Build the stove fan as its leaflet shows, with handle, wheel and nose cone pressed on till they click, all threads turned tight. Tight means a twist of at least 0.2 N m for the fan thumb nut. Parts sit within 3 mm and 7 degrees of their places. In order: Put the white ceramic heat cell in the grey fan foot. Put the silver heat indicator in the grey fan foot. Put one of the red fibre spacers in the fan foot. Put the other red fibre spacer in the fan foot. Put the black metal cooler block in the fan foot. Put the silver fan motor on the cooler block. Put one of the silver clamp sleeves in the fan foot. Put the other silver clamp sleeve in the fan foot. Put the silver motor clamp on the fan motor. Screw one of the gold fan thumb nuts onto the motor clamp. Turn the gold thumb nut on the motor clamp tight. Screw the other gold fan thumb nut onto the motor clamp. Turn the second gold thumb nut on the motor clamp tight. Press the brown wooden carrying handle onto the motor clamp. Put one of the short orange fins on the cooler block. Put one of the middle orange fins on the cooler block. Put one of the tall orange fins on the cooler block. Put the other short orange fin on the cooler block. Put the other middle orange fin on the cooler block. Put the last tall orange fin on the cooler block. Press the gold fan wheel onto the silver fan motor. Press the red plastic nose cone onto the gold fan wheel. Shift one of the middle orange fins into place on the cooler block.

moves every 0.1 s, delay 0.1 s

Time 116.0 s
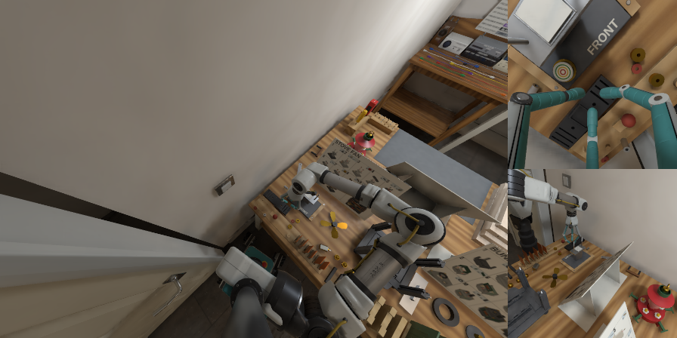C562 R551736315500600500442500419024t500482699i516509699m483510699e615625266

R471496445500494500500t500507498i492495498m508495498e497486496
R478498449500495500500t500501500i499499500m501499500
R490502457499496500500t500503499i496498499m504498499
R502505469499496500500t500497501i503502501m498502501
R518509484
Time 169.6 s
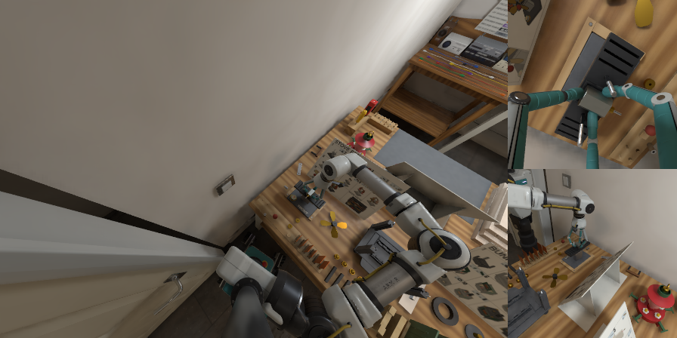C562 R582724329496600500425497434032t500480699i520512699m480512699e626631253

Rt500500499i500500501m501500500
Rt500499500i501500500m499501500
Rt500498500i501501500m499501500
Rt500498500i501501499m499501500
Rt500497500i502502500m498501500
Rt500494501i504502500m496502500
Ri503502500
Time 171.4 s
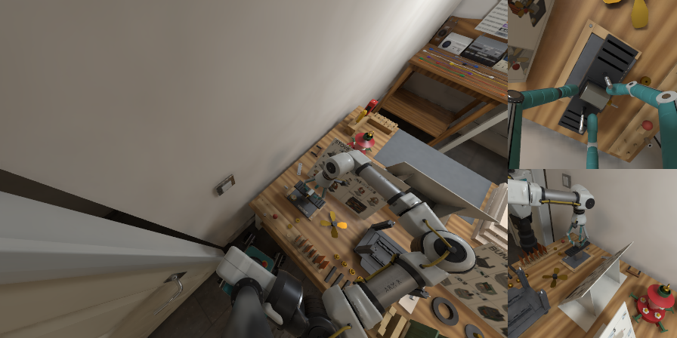C562 R582717329496600501425497434046t500471699i525515699m474515699e626628252

hold
hold
hold
R491496497t500502500i498499500m502498500
R482494493500501500500t500508500i493496500m507496500e496493502
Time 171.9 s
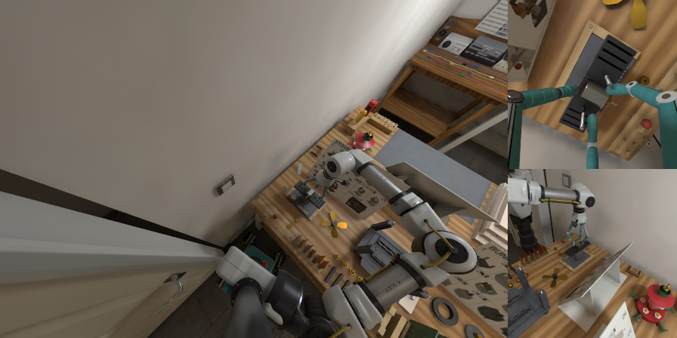C562 R582717329496600500425497434045t500471699i525515699m475515699e626628252

R467495488500503499500t500501500i498499500m502499500
R454499482499505499500t500506499i492495498m508496498
R443504479499507499500t500503500i498498500m503498500
R437509476499509499500i497498500
R434513475500510499500t500503501i499499501m502499501
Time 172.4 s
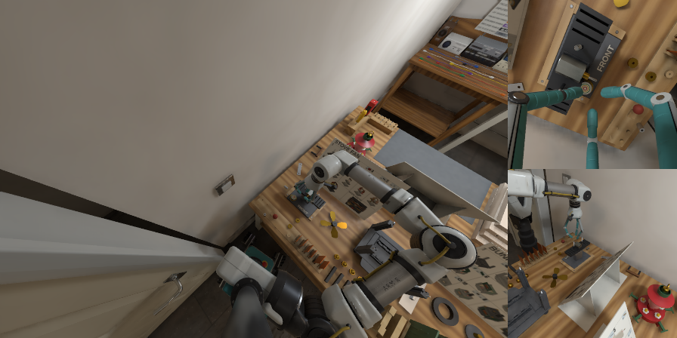C562 R564717323497600500420498440029t500479699i518510699m482510699e621623257

R433516474500511499500t500504499i494497499m506497499
R434518474500512499500t500501500i499500500m501499500e471491531
R435521475500512499500t500504499i496498499m504497499e467492534
R436524476500511499500t500499501i502501501m498501501e464495536
R438529476499510500500e461501538
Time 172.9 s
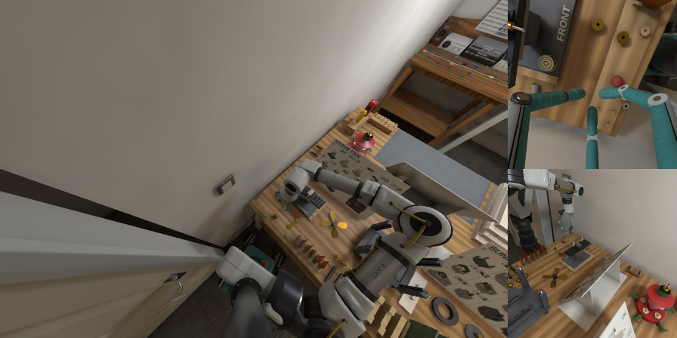C562 R538725313500600501412500453020t500483699i514508699m486508699e608619271

R444533478499509500500e460505537
R451536481500508500500e464510534
R465534486
R478529491
R490518495
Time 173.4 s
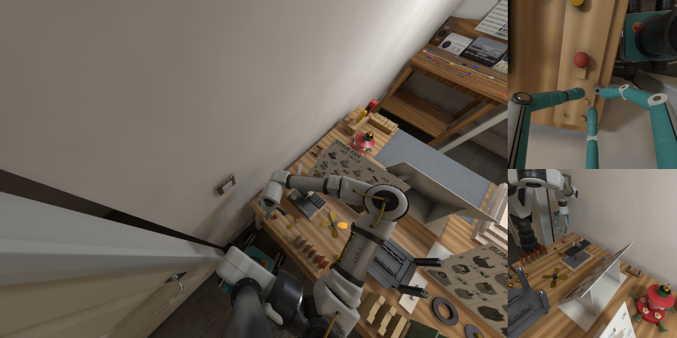C562 R520739306500600500407500462024t500481700i516509699m484509700e594623284

hold
R498502499
hold
hold
hold
R499507500
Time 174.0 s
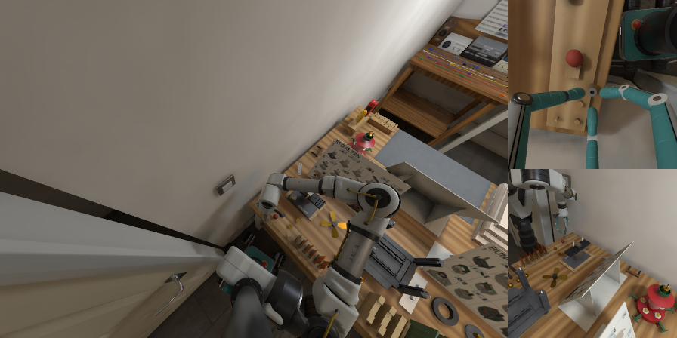C562 R519741305500600500407500462024t500481700i516509699m484509700e594624285

R498515500
R498519500
R498518500
R499515500
R499512499
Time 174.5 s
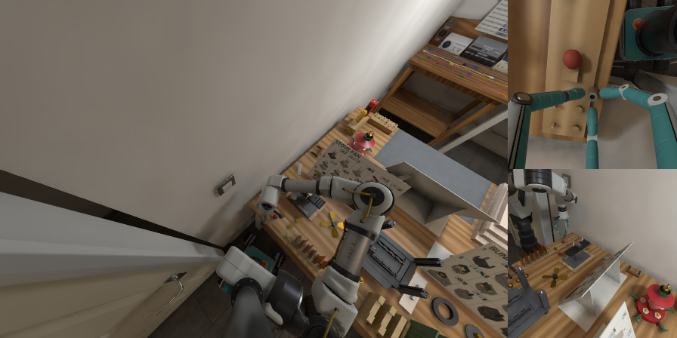C562 R519748305500600500407500462024t500481700i516509699m484509700e592628287

R499508500
hold
R499501500
Rt500503500i498499500m503498500
Rt500505500i496498500m505497500
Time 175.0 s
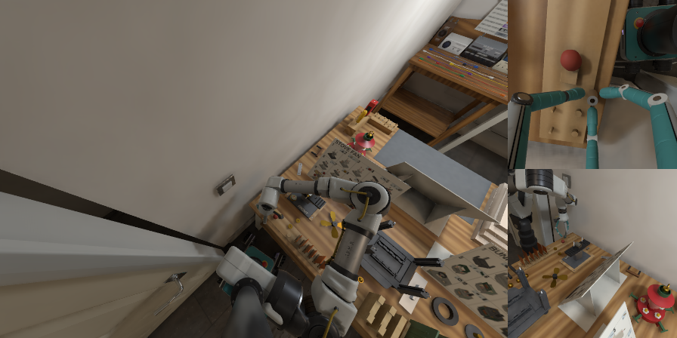C562 R519750306500600500407500462024t500482700i516509699m484509700e592630288

Rt500505500
Rt500505500i496498500m505497500
Rt500505500i496498500m505497500
Rt500505500i496497500m505497500
Rt500502499i498498499m503498499
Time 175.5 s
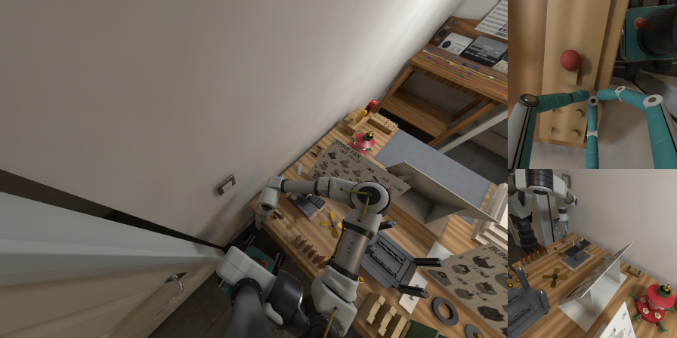C562 R519750305500600500407500462011t500489700i512507700m490506700e592629288

Rt500506497i492495496m508496496
Rt500510496i487492494m513493494
Rt500511496i485492494m514492494
hold
hold
